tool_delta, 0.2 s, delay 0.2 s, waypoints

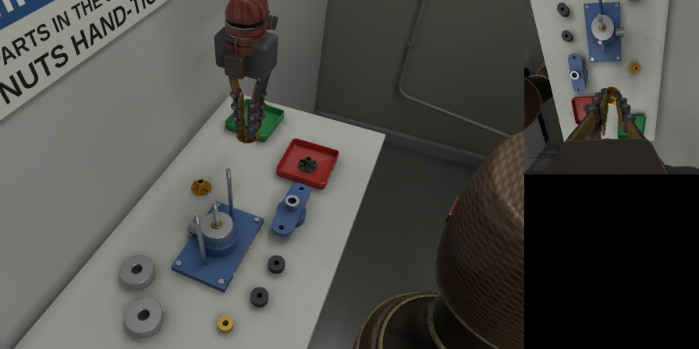R -27 492 589, -2 100 0, -91 -1 42, 15. Camera 670, 0 73 68, 100 0 0

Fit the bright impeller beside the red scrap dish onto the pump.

R605490468502500500495
